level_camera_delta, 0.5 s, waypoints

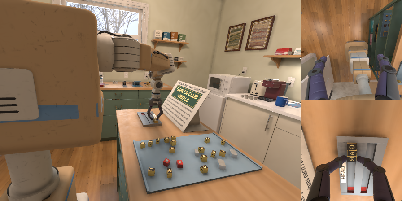R 48 381 897, 1 100 0, -96 1 -26, 23, tips 0 -20 146, 0 20 146. L -542 135 712, 0 100 0, 96 0 28, 126, tips 0 75 146, 0 -74 147. Base. Camera 416, 2 27 96, 100 -6 0

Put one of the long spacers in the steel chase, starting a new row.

R563463442503508501508t500496500i500503500 L500500500500500500500 B500500500
